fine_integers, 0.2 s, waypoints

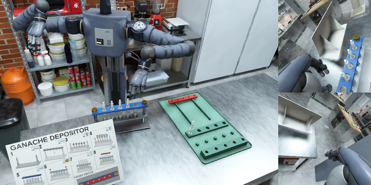R 379 -271 401, 0 0 -100, 100 0 0, 96, tips 15 -12 123, 21 106 124, 4 106 125, -13 107 122, -28 104 102. L 498 281 247, 2 -1 -100, -97 25 -2, 25, tips 15 -27 124, 24 -67 125, 7 -67 125, -10 -42 63, -22 -39 57. Base. Camera 1350 443 914, -79 -13 -60, -18 98 2
37948,-27150,40134,-22200,-22205,-4,9600,1494,-1206,12306,2111,10567,12423,395,10634,12532,-1255,10671,12162,-2816,10437,10222,49833,28130,24655,-19144,24848,-323,2495,1485,-2697,12403,2401,-6677,12531,656,-6707,12546,-1013,-4162,6312,-2157,-3917,5694,0,0,0

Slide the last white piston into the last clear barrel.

37913,-27039,40172,-22209,-22212,2,9600,1492,-1200,12307,2112,10562,12425,393,10631,12533,-1256,10666,12164,-2816,10434,10224,49905,33587,24674,-20668,23538,-175,2539,1490,-2647,12404,2398,-6685,12529,661,-6749,12543,-1016,-4110,6457,-2106,-3911,5864,-11,1,1
